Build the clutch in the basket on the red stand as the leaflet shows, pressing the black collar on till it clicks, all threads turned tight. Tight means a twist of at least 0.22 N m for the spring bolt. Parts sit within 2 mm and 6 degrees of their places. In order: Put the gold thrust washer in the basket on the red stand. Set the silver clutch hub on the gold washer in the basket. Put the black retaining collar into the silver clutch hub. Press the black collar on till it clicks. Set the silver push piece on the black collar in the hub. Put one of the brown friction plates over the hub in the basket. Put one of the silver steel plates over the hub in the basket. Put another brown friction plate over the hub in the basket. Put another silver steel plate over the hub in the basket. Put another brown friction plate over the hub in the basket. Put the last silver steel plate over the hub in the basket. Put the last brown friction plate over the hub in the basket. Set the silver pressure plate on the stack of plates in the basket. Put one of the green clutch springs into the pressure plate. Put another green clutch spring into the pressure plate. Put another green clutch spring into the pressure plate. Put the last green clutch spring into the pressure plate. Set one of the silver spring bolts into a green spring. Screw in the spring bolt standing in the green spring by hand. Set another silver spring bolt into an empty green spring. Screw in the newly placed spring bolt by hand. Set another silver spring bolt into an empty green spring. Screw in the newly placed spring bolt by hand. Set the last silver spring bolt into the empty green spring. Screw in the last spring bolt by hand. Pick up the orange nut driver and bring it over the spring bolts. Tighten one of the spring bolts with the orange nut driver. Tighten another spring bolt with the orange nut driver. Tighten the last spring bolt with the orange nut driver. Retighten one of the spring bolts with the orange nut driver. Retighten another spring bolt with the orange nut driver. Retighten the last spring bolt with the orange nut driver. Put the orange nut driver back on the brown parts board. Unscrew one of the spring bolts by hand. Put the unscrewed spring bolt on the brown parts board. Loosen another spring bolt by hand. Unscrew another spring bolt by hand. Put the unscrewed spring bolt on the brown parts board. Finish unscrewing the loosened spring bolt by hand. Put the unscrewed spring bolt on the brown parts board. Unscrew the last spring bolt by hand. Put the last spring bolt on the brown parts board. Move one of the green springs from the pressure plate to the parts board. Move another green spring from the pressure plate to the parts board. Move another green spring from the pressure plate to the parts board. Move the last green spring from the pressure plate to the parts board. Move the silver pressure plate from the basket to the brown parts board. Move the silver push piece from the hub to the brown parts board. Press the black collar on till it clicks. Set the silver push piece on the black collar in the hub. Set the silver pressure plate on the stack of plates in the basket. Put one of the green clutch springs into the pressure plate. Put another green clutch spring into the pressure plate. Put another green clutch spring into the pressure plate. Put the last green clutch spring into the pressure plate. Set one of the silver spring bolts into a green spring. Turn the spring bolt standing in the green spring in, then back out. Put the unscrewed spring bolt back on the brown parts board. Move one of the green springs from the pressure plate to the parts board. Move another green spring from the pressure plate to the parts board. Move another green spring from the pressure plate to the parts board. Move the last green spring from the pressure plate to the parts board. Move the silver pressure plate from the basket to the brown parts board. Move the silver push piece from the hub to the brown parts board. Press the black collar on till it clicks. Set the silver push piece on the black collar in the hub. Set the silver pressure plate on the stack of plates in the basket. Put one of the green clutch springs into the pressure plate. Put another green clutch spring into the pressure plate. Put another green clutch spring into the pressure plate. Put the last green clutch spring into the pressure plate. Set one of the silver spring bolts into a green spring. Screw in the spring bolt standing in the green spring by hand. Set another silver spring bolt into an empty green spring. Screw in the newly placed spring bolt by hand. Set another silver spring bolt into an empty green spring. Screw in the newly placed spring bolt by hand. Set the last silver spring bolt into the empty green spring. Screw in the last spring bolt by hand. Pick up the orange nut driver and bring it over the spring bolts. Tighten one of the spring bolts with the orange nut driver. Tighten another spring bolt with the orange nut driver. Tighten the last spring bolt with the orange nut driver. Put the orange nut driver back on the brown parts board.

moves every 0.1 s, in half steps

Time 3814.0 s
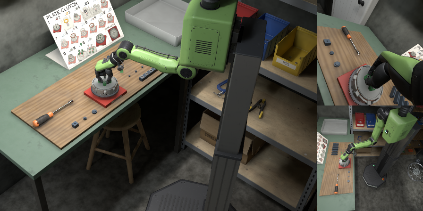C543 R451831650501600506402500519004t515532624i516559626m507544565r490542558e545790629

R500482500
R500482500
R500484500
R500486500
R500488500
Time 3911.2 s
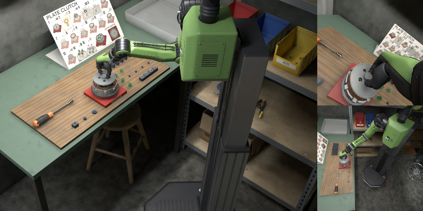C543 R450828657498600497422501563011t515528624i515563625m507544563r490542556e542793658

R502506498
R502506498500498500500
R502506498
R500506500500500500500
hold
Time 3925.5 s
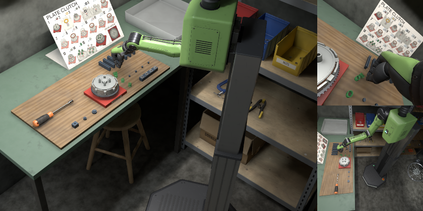C543 R465841693500600500428500569000t515542624i516553626m506544574r490540565e554785655

Rt501505498i501496498r500500497
Rm500500497r500500497
Rm500500497r500501498
Rt500505499m500500497r500501498
hold
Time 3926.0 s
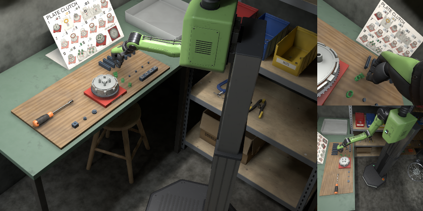C543 R465841693500600500428500569000t515542624i517554625m506544569r490541561e553785655

Rt500504499i500496499
R500502500502496498500t500497500i500502500m500500502r500500501
R500504498506490498500t500488500i499509500r500499504
R500506496508486496500t500484500i499513500m500501504r500499505
R500508494508484496500m500500502
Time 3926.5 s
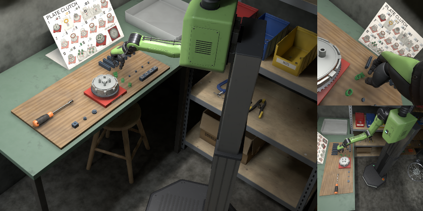C543 R465842692502600504423499564008t515531624i516564625m506544572r490540565e554785655

R496506494508482496500i499506500m500500502
R496506492508482496500m500500502
R496506492508482496500
R498506494508484496500m500500501
R498506494508484496500
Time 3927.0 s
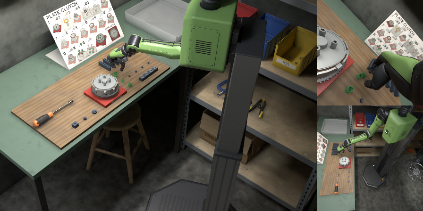C543 R464844691505599512414498551014t515526624i515567625m507544574r490540566e553786653

R498506494510482495500
R496506494510482495500
R496506494508484496500
R496506494508484498500
R496506494510482497500
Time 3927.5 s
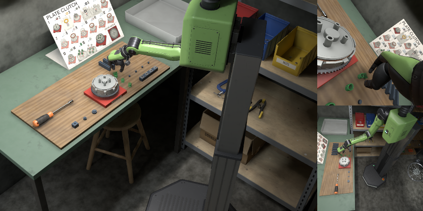C543 R463845690506598521407498537015t515526624i515567625m507544574r490540566e553786652

R498506494510482495500
R496504494510484495500
R496504494510484495500
R496504494510484497500
R496506494510484497500
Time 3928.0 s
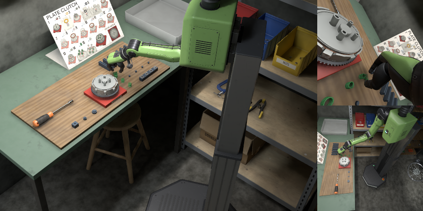C543 R462846689506595530403499522015t515526624i515567625m507544574r490540566e552787650

R496506494510484495500
R496504494508486496500
R498502496506490498500
hold
hold
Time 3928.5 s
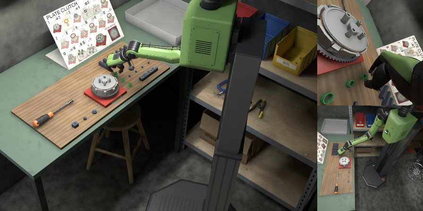C543 R461847689505593536401500514015t515526624i515567625m507544574r490540566e552787649

hold
hold
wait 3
R498508498
R498516498
R498518498
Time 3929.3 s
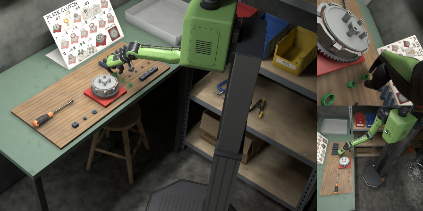C543 R461849688505594535401500514015t515526624i515567625m507544574r490540566e551787649

R500518498500500500500
R500514498
R500512500500500500500
R500506500
hold
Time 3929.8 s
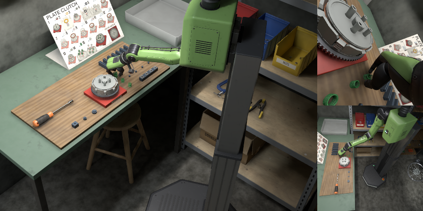C543 R461852688505594535401500513015t515526624i515567625m507544574r490540566e550787649

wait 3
R500500498
R502502496
R502502496500500500500
hold
hold
Rt500505500i500496500
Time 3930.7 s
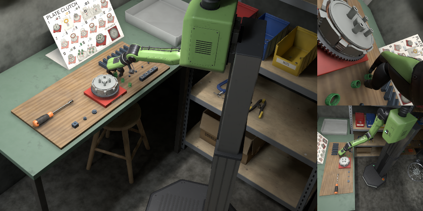C543 R461852688504594535401500513014t515526624i515567625m507544574r490540566e551788648

hold
Rt500505500i500496500
Rt500504500i500496500
Rt500504500i500496500
Rt500504500i501495500
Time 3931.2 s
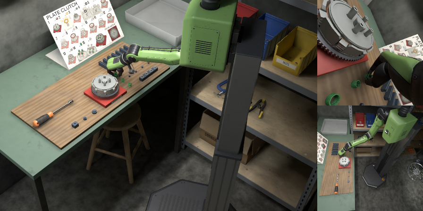C543 R461852688504594535401500513005t515532625i515562626m507544574r490540566e551788648

Rt500502499i500497499
Rt501504498i501495498m500499498r500501498
Rt501506498i501494498m500500497r500500497
Rm500500497r500500497
Rt500507499m500500497r500500497
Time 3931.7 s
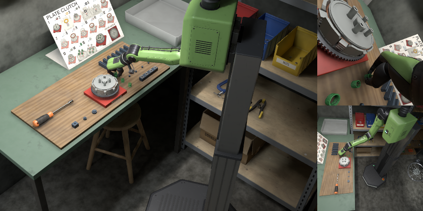C543 R461852688504594535401500513004t515533624i516561625m507544571r490540563e551788648

Rm500500497
Rr500501498
Ri501494499m500500498
hold
hold
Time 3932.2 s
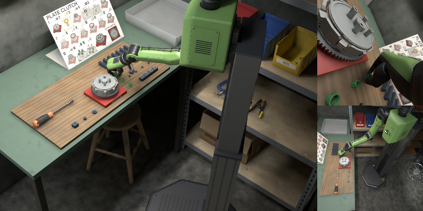C543 R461852688504594535401500513004t515533625i516561626m507544568r490541560e551788648

R500500500
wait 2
R500492500
R500482500500502500500
R500474500
R500468498500502500500t502506498r500500499
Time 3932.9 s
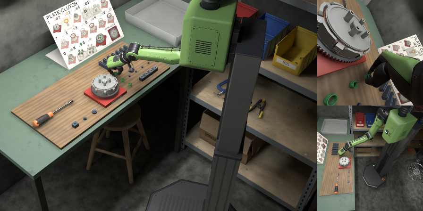C543 R461849688505594534401500514004t515533625i516561626m507544568r490541560e551787649

R495460490500500500500
R491454478500496500500
R486446459502490498500
R481438443502486498500t500505499
R476434431500482500500
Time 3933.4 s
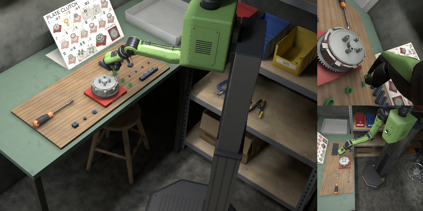C543 R459837680503593535400500508004t516533624i516561626m507544568r490541559e552788646

R472438427500480500500r500500501
R470448430500480500500t501506499
R468460436498482500500
R473476451498488500500
R480490467498492500500
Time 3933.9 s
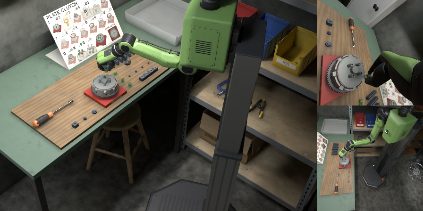C543 R451825664497594535400500493004t516533625i516560626m507544568r490541560e547790636

R491498482
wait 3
R500500500500500500500
hold
hold
R500502500500502504500
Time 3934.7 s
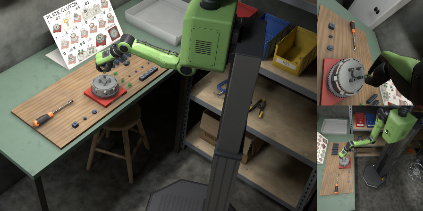C543 R450824662497594535400500491004t516533625i516560626m507544568r490541560e546790634

R500504500499504510500
R502508500499504512500
R504508500499506514500
R506508500497506516500
R506508500497506516500
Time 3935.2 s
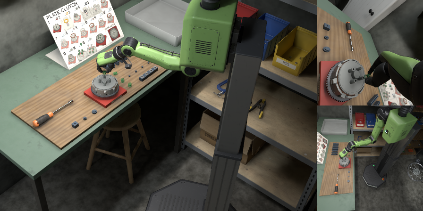C543 R450826662488594533401489495004t516533625i516560626m507544568r490541560e551791634

R506508500497504516500
R504506500497504514500
R504508498499504512500
R502510498498502508500
R500508498
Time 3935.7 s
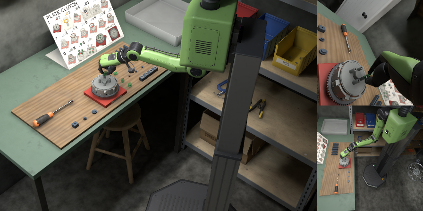C543 R451828662479592532403478499004t516533625i516560626m507544568r490541560e556791633

R496504500500500500500
R494504498502498496500
R494502498502498494500
R494500498502498492500
R496500500502498492500
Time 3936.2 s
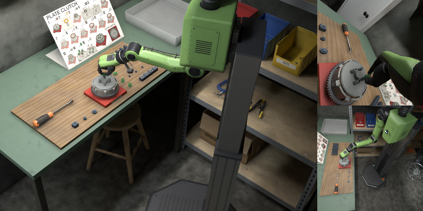C543 R450829662481593532402481498004t516533625i516560626m507544568r490541560e554791633

R496500500501498490500
R494502498501496488500
R494502498501496486500
R496504500501496486500
R498506500501496486500t500504499i500497499
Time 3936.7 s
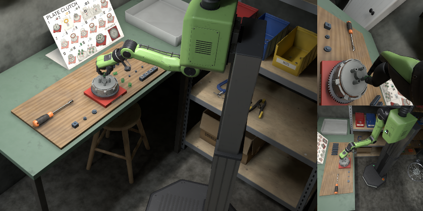C543 R449829662490594533401492495000t516535624i516557625m507544568r490541560e549790633

R500508500501496486500
R500512500
R500516500500498496500
R500514500
R500510502
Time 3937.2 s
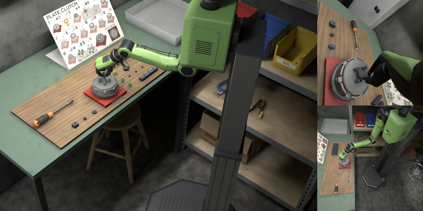C543 R450831661496594533400498492001t515535624i516558625m507544568r490541560e546790633

R500506502500500500500t500505499i500496499
hold
Rr500500499
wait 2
R498500502
hold
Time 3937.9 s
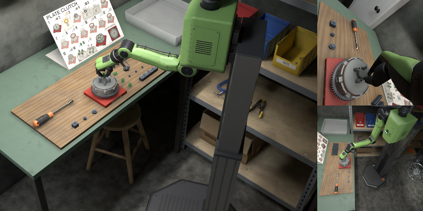C543 R450831661496594533400498492001t516535625i516558625m507544568r490541559e546790633

hold
hold
hold
Rt500502499i500498499
Rt500499500i500501500
Rt500498500i500502500
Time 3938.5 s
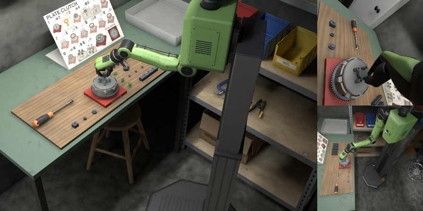C543 R450831661496594533400498492002t516533625i516558625m507544568r490541559e546790633

Rt500497500i500503500
R500502500t499496500i499504500
Rt499494500i499507500m500500502r500499502
Rm500499503r500499504
Rt500498499m500500505r500499505
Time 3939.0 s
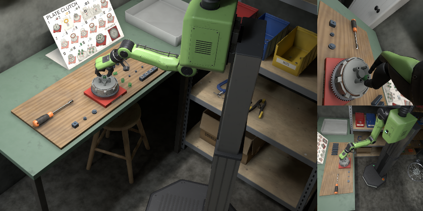C543 R450832661496594533400498492013t515527625i515565625m507543570r490540562e546790633

Rm500499503r500500504
Rm499500502
R500490500m499500502
R500478502t500498500i500502500r500500501
R506470508498506500500
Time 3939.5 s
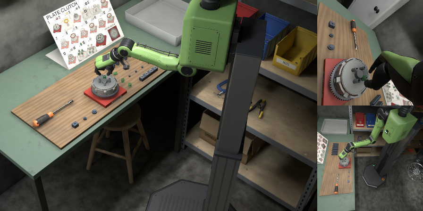C543 R450829662496594533400498492014t515526624i515567625m506543574r490540566e546790633

R513468515494516502500i500501500
R523486525488524503500
R532510534484532503500
R536526538484534503500
R536530538484534503500
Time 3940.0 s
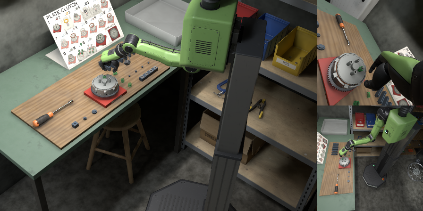C543 R457829668500597522402496517015t515525624i515568625m506543574r490540566e551790639

R536530538484536503500
R536530538484536505500
R538530536484536505500
R540532536484536505500
R538530534484536503500
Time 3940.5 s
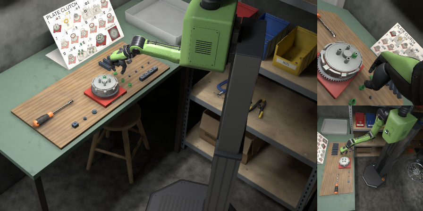C543 R467837677501600507412497548015t515525624i515568625m506543574r490540566e559788647

R534528532486532503500
R527520525490526503500
R521516517492518502500
R511508509496510502500
hold
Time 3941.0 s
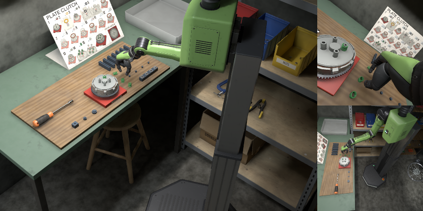C543 R472842681499600500422500563015t515525624i515568625m506543574r490540566e563787650

hold
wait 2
R498510500500498500500
R496520498500496500500
R496530496500494498500
R494532494500494498500
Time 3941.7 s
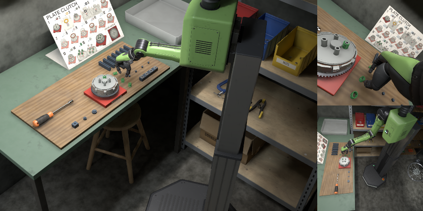C543 R471845681500600500421500561015t515525624i515568625m506543574r490540566e562787649

R496532494500496500500
R498528496500496500500
R500524498
R500518500500498500500
hold
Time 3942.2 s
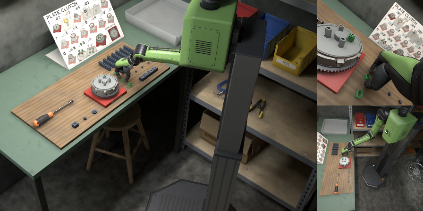C543 R471852680500600500419500558015t515525624i515568625m506543574r490540566e560788648

hold
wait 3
R500500498
R498502496500498500500
hold
hold
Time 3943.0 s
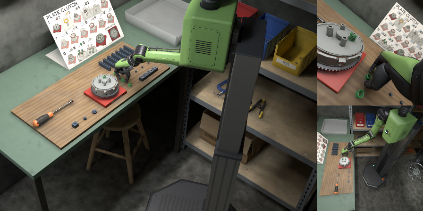C543 R470853680500600500418500558015t515525624i515568625m506543574r490540566e560788647

hold
Rt500504500i500496500
hold
Ri500496500
Rt500503500i500496500
Rt499503500i500496500
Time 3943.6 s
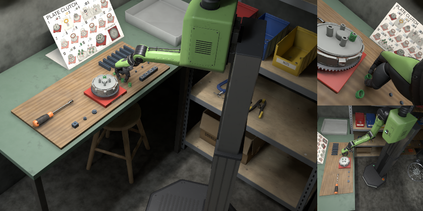C543 R470853680500600500418500558009t516530624i516564625m506543574r490540566e560788647

Ri500495500
Rt499503500i500495500
Rt500503500i500499500
Rt501502500i501497499
Rt501505499i501495498m500500497r500500497
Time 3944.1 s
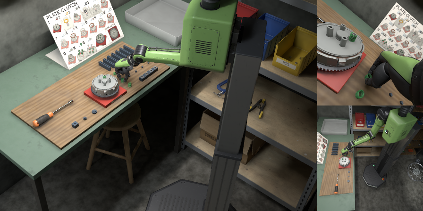C543 R470853680500600500418500558005t515532624i516560626m506543574r490540566e560788647

hold
Rt500506498i500494498m500500497r500500497
Rm500500497r500500497
Rm500500497r500500497
Rm500500497
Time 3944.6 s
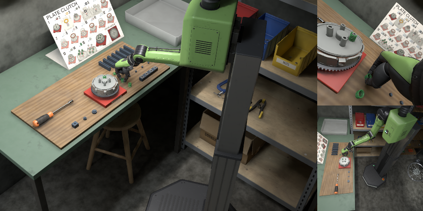C543 R470853680500600500418500558004t515532624i516559625m506544569r490540561e560788647

Rm500500497r500501498
hold
hold
R500490500
R500480500500502500500
R500470500
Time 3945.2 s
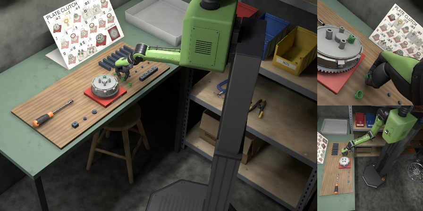C543 R470850680500600500419500558004t515532624i516559625m506544567r490541559e560788648

R498462498
R488450493504496500500
R473440485506490500500
R454430471506482500500
R442426457506478500500
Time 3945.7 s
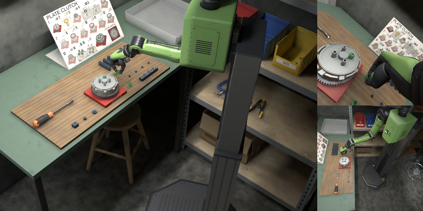C543 R464835676500600504414498551004t515532624i516559625m506544567r490541559e558788647

R435432442502478500500
R432444432498478498500
R432464430496480498500
R436478431494480498500
R453492447494486498500
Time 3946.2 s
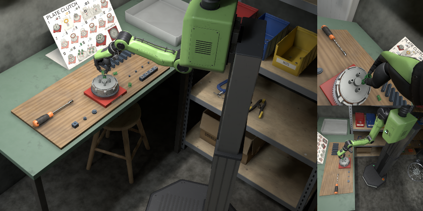C543 R447824660500600502406500534004t515532624i516559625m506544567r490541559e542789637

R468496464496490500500
R485500481
hold
hold
hold
hold
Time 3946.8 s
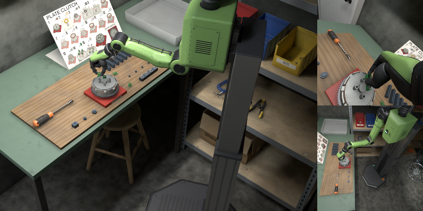C543 R444824656500600501405500532004t515532624i516559625m506544567r490541559e538788634

R500504498500500504500
R502506498502498508500
R504508498505498512500
R506508498505498514500
R506510496505498516500
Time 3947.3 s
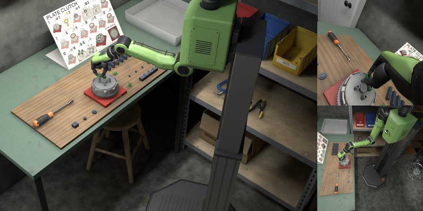C543 R445826656492600503405491530004t515532624i516559625m506544567r490541559e542789633

R506508496505498516500
R508506496505498516500
R508504496505498516500
R508508496503498512500
R504508498502498508500
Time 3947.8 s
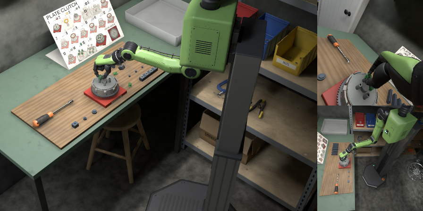C543 R446828655479598507407478528004t515532624i516559625m506544567r490541559e550791631

R498508500
R496506500500500500500
R494504500498500496500
R494502500498502494500
R494500502498502494500
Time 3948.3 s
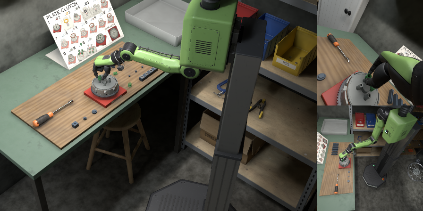C543 R445829655481598506406480528004t515532624i516559625m506544567r490541559e549791631

R496500502498502492500
R496502502497502490500
R496502500495502488500
R496502500495502486500
R496502500495502486500
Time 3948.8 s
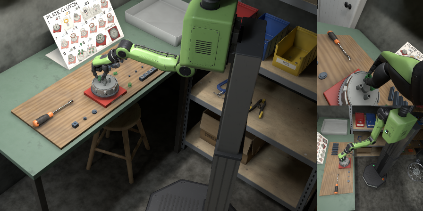C543 R444830656491600503405490530004t515532624i516559625m506544567r490541559e544790632

R496502500495502486500
R498506500495502486500
R500510500
R502514500
R500510500
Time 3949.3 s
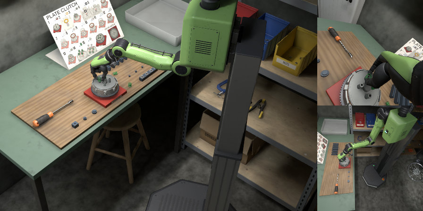C543 R444832656498600500405498532004t515532624i516559625m506544567r490541559e540789633

hold
hold
hold
hold
Rt500503499i500497499
Rt500501500i500501500
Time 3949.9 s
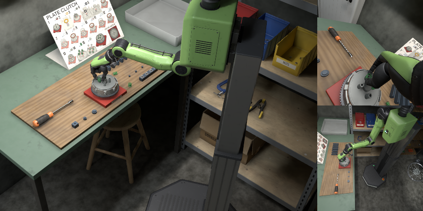C543 R444832656498600500405498532004t515532624i516560625m506544567r490541559e540789633

Rt500498500i500502500
Rt500497500i500502500
Rt500495500i500503500
hold
hold
Rt500497501
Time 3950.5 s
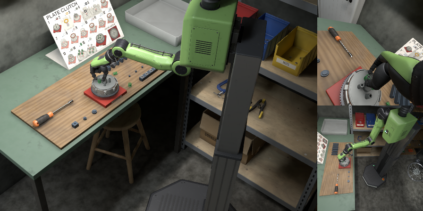C543 R444832656498600500405498532010t515529623i516564625m506544567r490541559e540789633

R502494500t500497501
R500478500
R512468505500502500500t500498500i499503500m500500502r500499503
R533466516502508500500i499504500m500501504r500499505
R560484529502514500500r500499505
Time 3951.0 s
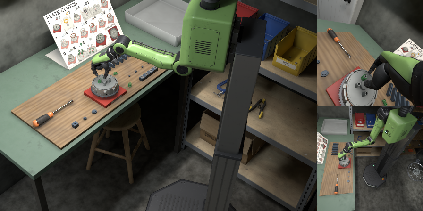C543 R447827657498600501406498534014t514526624i515566625m506544568r490540562e543789634

R582508539502518498500m500501503r500500504
R595532545500520498500t501500500m500500502
R597546545500520498500m500500502
R592552541498520498500m500500502
R584552537498518498500m500500502
